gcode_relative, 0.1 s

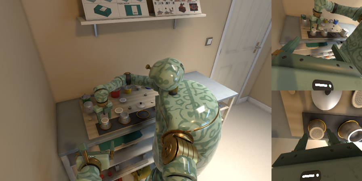R 473 -132 945, 0 0 -100, -68 -73 0, 64. L 401 181 1089, 16 -94 -32, -98 -17 2, 110. Base. Camera 202 594 1637, 8 -84 -53, -100 -10 0

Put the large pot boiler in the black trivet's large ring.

T1 G91 G1 X0.1 Y-0.5 Z3.4
